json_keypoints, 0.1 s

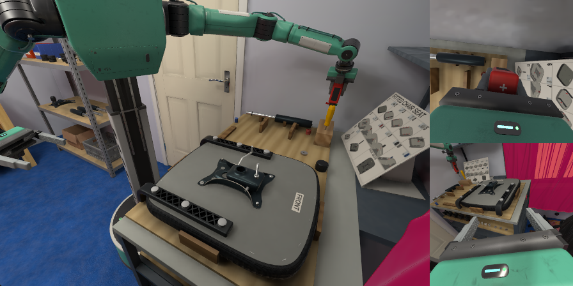R 292 -316 229, 63 73 -27, 76 -65 -1, 110. L 539 850 249, -12 34 -93, 94 33 0, 42. Base. Camera 947 -195 523, -70 51 -51, 59 80 -1
{"right": {"points": [216.3, -403.3, 260.6, 242.6, -273.1, 229.4, 340.9, -358.1, 228.2]}, "left": {"points": [553.2, 809.3, 361.3, 567.8, 860.5, 249.4, 509.5, 840.0, 249.5]}, "base": [0.0, 0.0, 0.000]}

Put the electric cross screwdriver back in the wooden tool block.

{"right": {"points": [216.3, -403.5, 260.5, 242.5, -273.2, 229.5, 340.9, -358.2, 228.2]}, "left": {"points": [553.2, 809.5, 345.8, 563.2, 859.0, 233.9, 514.2, 841.8, 234.0]}, "base": [0.0, 0.1, 0.000]}
